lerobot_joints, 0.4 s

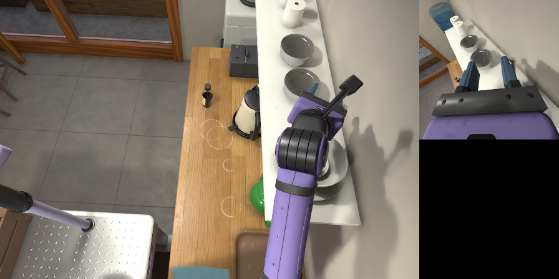R joints 0 66 118 74 -100 55 -156, 802 467 649, 45 84 -30, 88 -47 1, 44. Camera 556 121 1116, 0 44 -90, 100 5 2
{"j1.pos": -0.4, "j2.pos": 66.2, "j3.pos": 118.5, "j4.pos": 73.8, "j5.pos": -100.0, "j6.pos": 54.5, "j7.pos": -155.7, "grip.pos": 47}

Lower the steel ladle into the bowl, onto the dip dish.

{"j1.pos": 2.4, "j2.pos": 64.4, "j3.pos": 119.3, "j4.pos": 81.8, "j5.pos": -101.4, "j6.pos": 56.1, "j7.pos": -148.0, "grip.pos": 47}
